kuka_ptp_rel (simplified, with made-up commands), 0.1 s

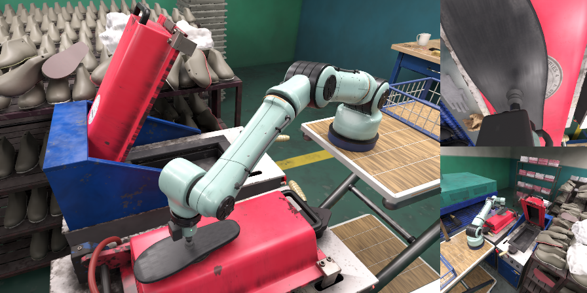R joints -21 65 8 50 -8 65 21, 969 179 980, 0 0 -100, 11 -99 0, 0. Camera 1069 607 1558, -31 -77 -56, -93 37 1

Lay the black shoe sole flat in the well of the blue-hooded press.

PTP_REL {A1 0.02, A2 -0.44, A3 0.04, A4 -0.09, A5 0.02, A6 0.53, A7 -0.02}
